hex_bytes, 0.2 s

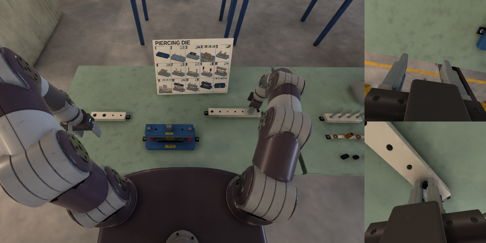R 378 831 530, 0 100 0, 51 0 86, 12. L -384 678 317, 0 100 -1, 100 0 1, 63. Base. Head -1 61. Camera 1733, 0 88 48, 100 0 0

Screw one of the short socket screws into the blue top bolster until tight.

8077FD6F7800800800FFF800800800800800800549800800800800800
